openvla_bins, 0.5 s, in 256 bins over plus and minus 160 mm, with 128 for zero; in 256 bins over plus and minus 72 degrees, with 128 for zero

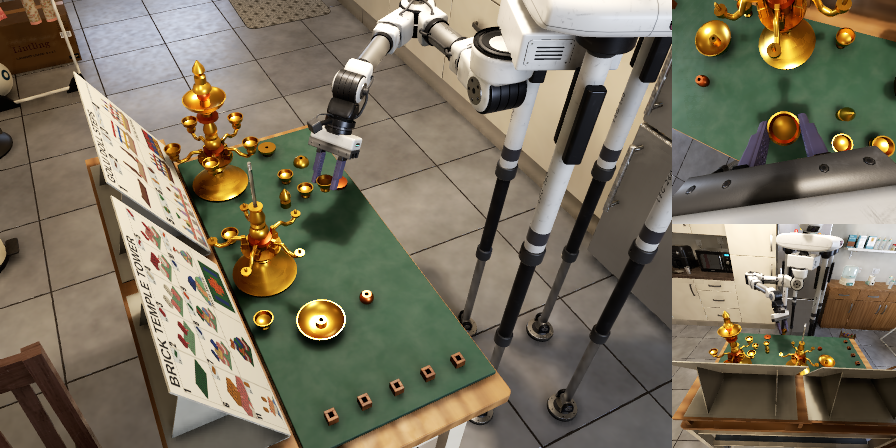R -25 -100 1386, -25 92 32, -86 -36 37, 39. Base. Camera 1058, -1 -71 -71

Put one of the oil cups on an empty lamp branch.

85 151 64 128 141 141 68 128 128 128
